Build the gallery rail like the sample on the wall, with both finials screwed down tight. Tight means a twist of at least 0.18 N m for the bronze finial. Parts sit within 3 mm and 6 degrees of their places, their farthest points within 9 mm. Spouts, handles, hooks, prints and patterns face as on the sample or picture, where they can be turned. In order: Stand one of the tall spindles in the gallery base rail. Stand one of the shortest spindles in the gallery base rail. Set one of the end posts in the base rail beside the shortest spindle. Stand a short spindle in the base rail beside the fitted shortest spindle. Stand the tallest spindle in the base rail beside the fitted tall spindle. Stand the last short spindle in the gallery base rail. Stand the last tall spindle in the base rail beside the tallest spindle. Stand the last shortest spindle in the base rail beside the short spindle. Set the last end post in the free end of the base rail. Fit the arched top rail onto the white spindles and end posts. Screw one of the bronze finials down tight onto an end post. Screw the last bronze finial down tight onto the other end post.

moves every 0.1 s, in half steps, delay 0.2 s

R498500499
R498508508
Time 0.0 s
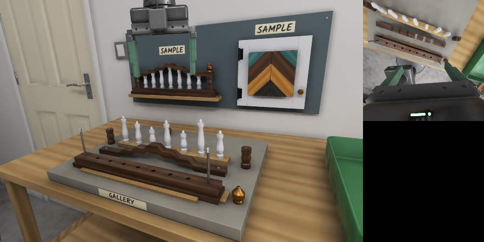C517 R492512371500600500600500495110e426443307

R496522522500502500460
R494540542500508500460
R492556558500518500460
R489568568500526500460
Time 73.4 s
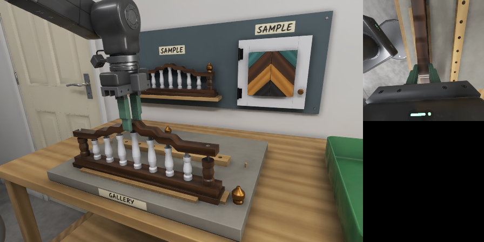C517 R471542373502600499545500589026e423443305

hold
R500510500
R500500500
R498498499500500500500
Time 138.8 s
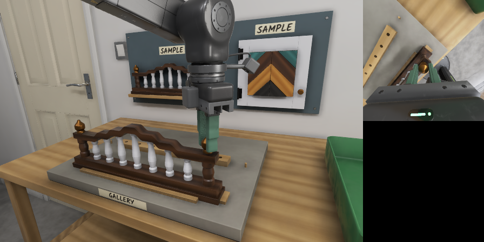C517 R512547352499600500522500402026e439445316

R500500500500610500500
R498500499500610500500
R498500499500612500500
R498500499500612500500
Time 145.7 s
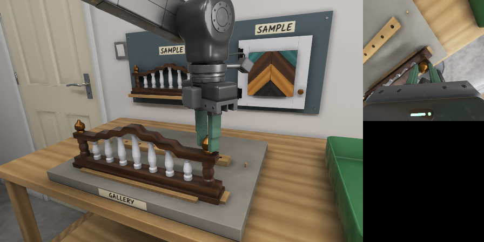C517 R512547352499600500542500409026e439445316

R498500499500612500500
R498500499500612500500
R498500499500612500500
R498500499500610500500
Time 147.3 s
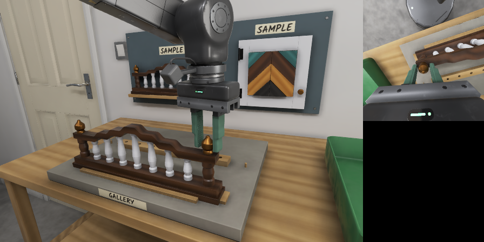C517 R512547352500600501423500564033e439445315

hold
R498500499500454500500
R498500499500406500500
R498500499500390500500
R498498499500390500500
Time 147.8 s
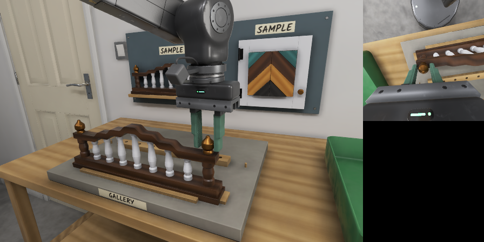C517 R512547352500600501410500544033e439445315

R498498499500388500500
R498498499500388500500
R498500499500390500500
R498500499500390500500
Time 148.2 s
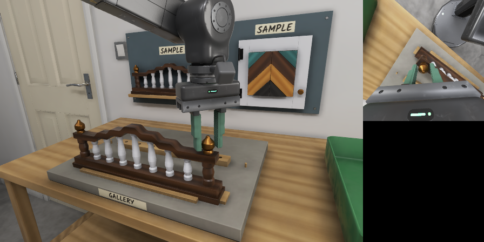C517 R512547352500600501407500463033e439445315

R498500499500388500500
R498498499500388500500
R498498499500388500500
R498500499500388500500
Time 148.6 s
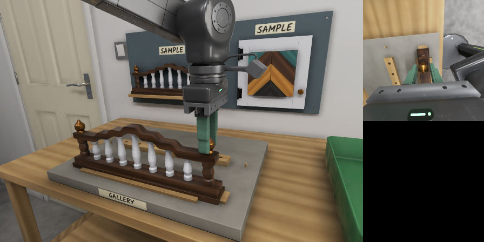C517 R512547352499600500465500406033e439445315

R498500499500390500500
R498498499500390500500
R498498501500388500500
R498500501500388500500
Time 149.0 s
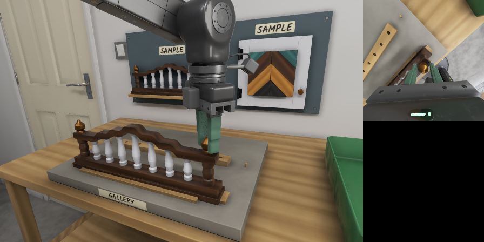C517 R512547352499600500546500411033e439445316

R498500499500388500500
R498498499500390500500
R498498499500390500500
R498500499501388498500
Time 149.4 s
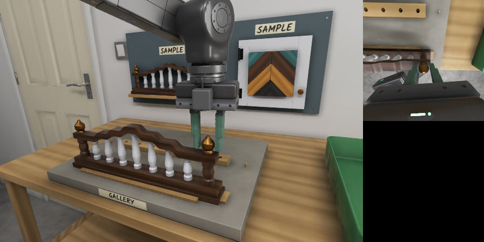C517 R512547352499600499597500475033e439445316

R500500500501388498500
R498498499500388500500
R498498499500390500500
R498498499500390500500
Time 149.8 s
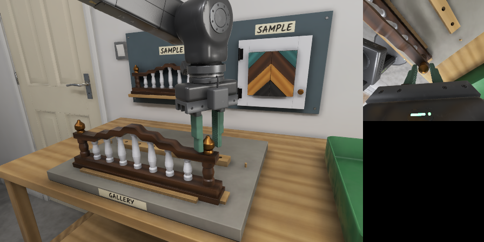C517 R512547352501600499583500555033e439445315

R498500499500388500500
R500500500500388500481
R498500499501390498500
R498498499501396498500
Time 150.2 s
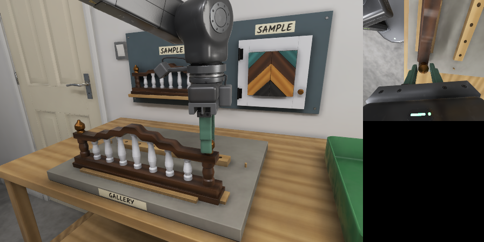C517 R512547352500600500515500599033e439445315

R498498499500434500500
hold
R498498499
R498498499500500500500
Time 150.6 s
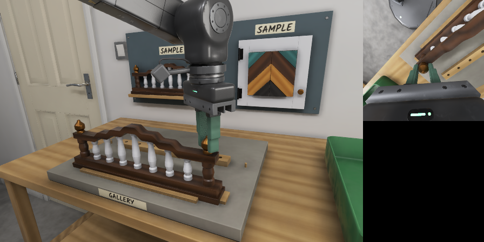C517 R512547352501600500456500590026e439445315

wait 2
R498498499500546500500
R498498499500594500500
R498498499500610500500
R498498499500610500500
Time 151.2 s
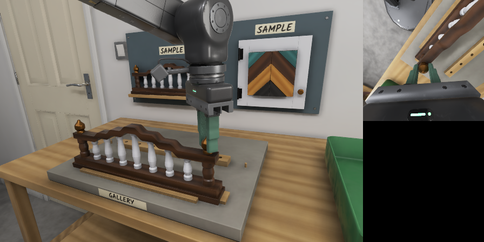C517 R512547352501600500479500598026e439445315

R498498499500612500500
R498498499500612500500
R498498499500612500500
R498498499500610500500
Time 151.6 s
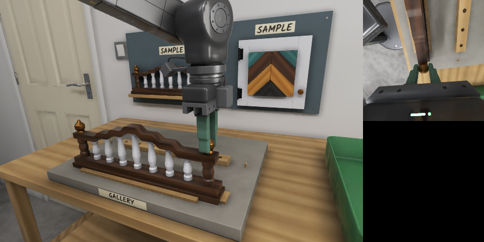C517 R512547352501600499558500581026e439445315

R498498499500610500500
R498498499500612500500
R498498499500612500500
R498498499500612500500
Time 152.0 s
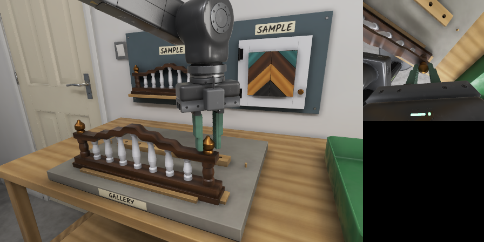C517 R512547352500600499599500512026e439445316

R498498499500612500500
R498498499500612500500
R498498499500610500500
R498498499500610500500
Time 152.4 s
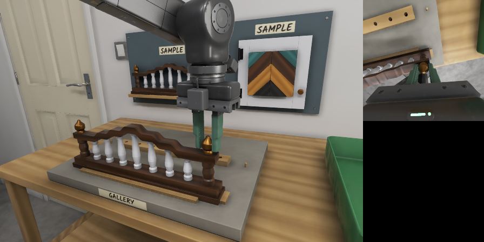C517 R512547352499600499575500434026e439445316

R498498499500612500500
R498498499500612500500
R498498499500612500500
R498498499500612500500
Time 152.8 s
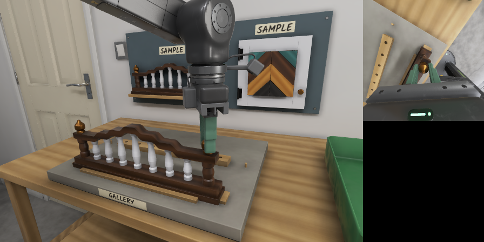C517 R512547352499600500501500400026e439445316

R498498499500612500500
R498498499500610500500
R498498499500610500500
R498498499500612500500
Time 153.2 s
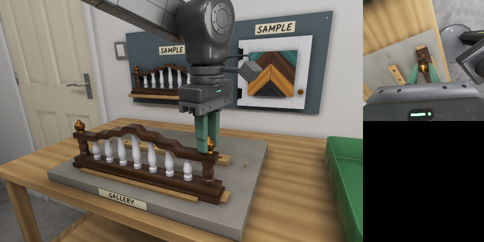C517 R512547352499600501426500432026e439445315

R498500499500612500500
R498500499500612500510
R498500499500612500507
R498500499500604500500
